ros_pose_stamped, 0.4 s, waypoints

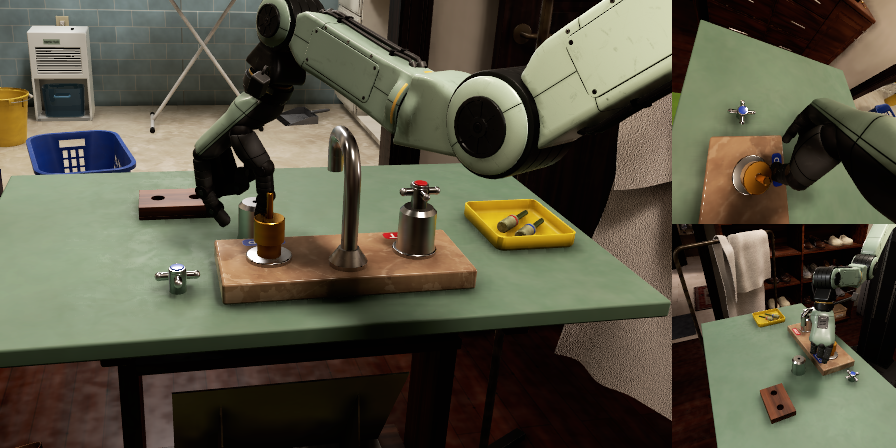R 751 103 882, -23 -15 -96, 80 54 -28, 22, tips 20 31 147, 20 92 150, 8 53 90, -13 49 80. Base. Camera -119 558 1278, 76 -53 -39, -56 -83 4
pose: {position: {x: 0.7510, y: 0.1026, z: 0.8815}, orientation: {x: -0.464, y: -0.875, z: 0.122, w: 0.068}}
gripper: {position: 0.0224}
thumb: {thumb_x: 0.0198, thumb_y: 0.0308, thumb_z: 0.1469}
index: {index_x: 0.0198, index_y: 0.0918, index_z: 0.1496}
middle: {middle_x: 0.0081, middle_y: 0.0528, middle_z: 0.0898}
ring: {ring_x: -0.0132, ring_y: 0.0486, ring_z: 0.0795}
base: {forward: 0.0000, left: 0.0000, turn_left: 0.000}

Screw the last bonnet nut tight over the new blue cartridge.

pose: {position: {x: 0.7085, y: 0.0906, z: 0.8878}, orientation: {x: -0.451, y: -0.892, z: 0.022, w: 0.015}}
gripper: {position: 0.0354}
thumb: {thumb_x: 0.0160, thumb_y: 0.0171, thumb_z: 0.1488}
index: {index_x: 0.0197, index_y: 0.0918, index_z: 0.1495}
middle: {middle_x: 0.0081, middle_y: 0.0529, middle_z: 0.0898}
ring: {ring_x: -0.0132, ring_y: 0.0486, ring_z: 0.0796}
base: {forward: 0.0000, left: 0.0000, turn_left: -0.001}
